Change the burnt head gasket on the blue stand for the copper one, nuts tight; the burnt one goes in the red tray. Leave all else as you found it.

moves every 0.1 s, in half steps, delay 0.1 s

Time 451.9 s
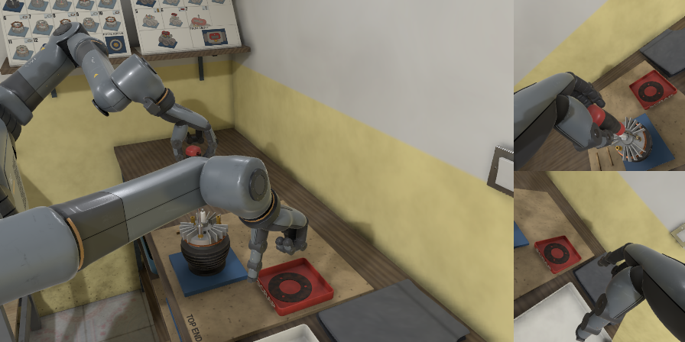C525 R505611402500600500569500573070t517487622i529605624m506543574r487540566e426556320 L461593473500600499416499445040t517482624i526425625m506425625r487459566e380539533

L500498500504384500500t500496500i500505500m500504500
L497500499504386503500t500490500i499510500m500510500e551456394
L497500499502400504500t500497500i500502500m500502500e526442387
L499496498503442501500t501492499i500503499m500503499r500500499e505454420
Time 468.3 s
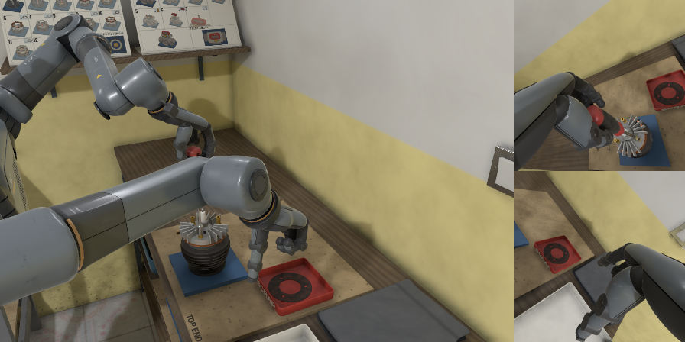C525 R505611402500600500569500573070t517487622i529605624m506543574r487540566e426556320 L461594473500600499438499421039t516481624i526425625m506425625r487460566e385534526

L497502499504386503500t500490500i499506500m500511500e541448381
L499498498504416503500t500495500i499506500m500505500e518446393
L498494496503462501500t500502500i500502500m500505500e502466440
L498496501500520500500t501495499i500505499m500501499
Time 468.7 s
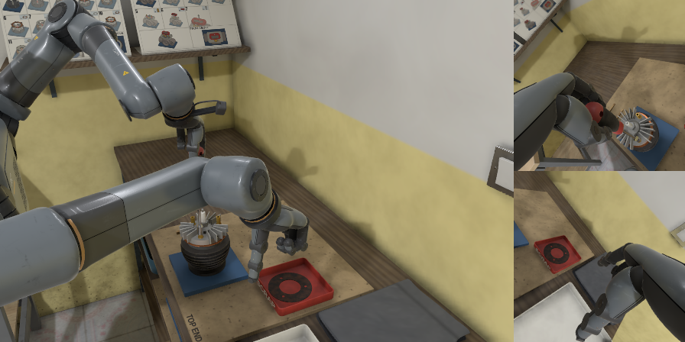C525 R505611402500600500569500573070t517487622i529605624m506543574r487540566e426556320 L461594472500600500503500400028t516476624i526430625m506433625r487460566e394525504

L498498505497574499500t502488497i499507498m500504498r500500497e461490546
L497500506497606499500t502482496i499509498m500505498e447504580
L496500502500616500500t501485496m500505498r500500497
L499500498500618500500t501484496i499510497m500506498r500500497
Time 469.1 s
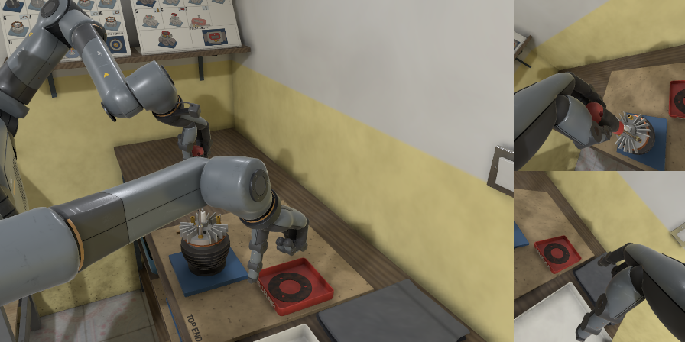C525 R505611402500600500569500573070t517487622i529605624m506543574r487540566e426556320 L461594473500600500449499414025t517474623i526431625m506435624r487460564e387523511

L501500497500618500500t501485496r500500497
L499500498497616499500r500500497e432542581
L498500501497612499500i499510498r500500497
L499500503497608499500
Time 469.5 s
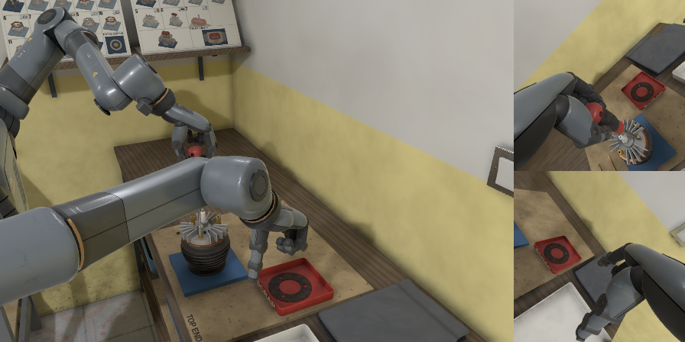C525 R505611402500600500569500573070t517487622i529605624m506543574r487540566e426556320 L461594472499600500402499482025t517474623i526431625m506435624r487460560e374530530

L499500503497600499500r500499498
L502500499497592499500
L504500498498592501500e522568529
L502500499500596500500r500499499e547600529
